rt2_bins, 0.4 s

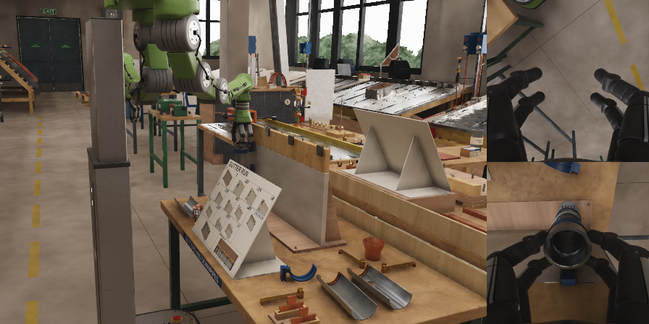R 466 224 270, 1 -1 -100, -1 100 -1, 46, tips 19 -31 146, 18 31 146, -18 28 146, -18 -27 146. L 31 589 345, 0 0 -100, -82 57 0, 66, tips 19 41 146, 18 -41 146, -18 -40 147, -18 41 147. Base. Camera -281 -1626 647, 37 90 -22, 93 -37 2

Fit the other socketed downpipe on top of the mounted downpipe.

0 128 128 128 128 128 128 157 129 109 134 126 156 138 126 150 135 126 106 135 128 128 128 128 128 128 123 128 128 128 128 128 128 128 128 128 128 128 128 128 128 128
